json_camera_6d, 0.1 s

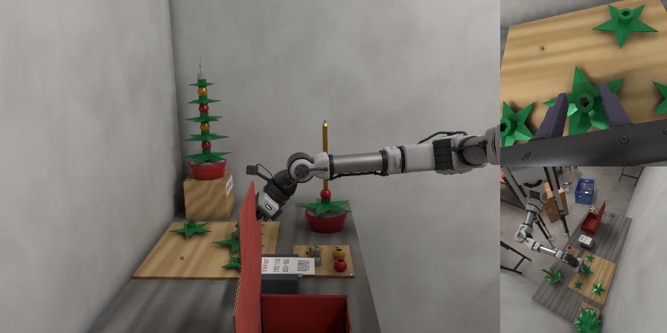R -25 160 1302, -68 71 21, 5 -24 97, 44. Base. Camera 512, -4 -97 -24
{"arm": {"position": [-0.025, 0.160, 1.302], "rotation": [-0.736, -0.665, -0.128, 0.047, -0.239, 0.970], "gripper": 0.044}, "base": [0.000, 0.000, 0.000]}

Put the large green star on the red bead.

{"arm": {"position": [-0.025, 0.165, 1.303], "rotation": [-0.736, -0.664, -0.128, 0.047, -0.240, 0.970], "gripper": 0.044}, "base": [0.000, 0.000, 0.000]}
